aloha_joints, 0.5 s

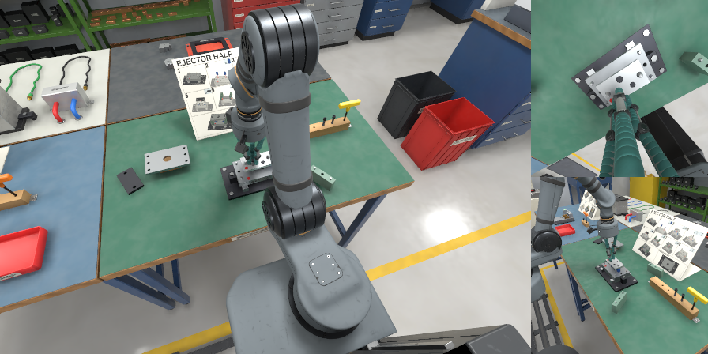R joints -7 5 15 126 -12 43 -19, 507 25 116, 3 -1 -100, 17 -98 1, 10. Torso joints 775. Base. Camera 9 146 748, 54 -18 -82, -31 -95 0
[-0.118, 0.085, 0.263, 2.200, -0.211, 0.755, -0.325, 0.08, 0.775, 0.000, 0.000, 0.000]

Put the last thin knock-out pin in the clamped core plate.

[-0.121, 0.090, 0.296, 2.225, -0.192, 0.684, -0.307, 0.05, 0.775, 0.000, 0.000, 0.000]
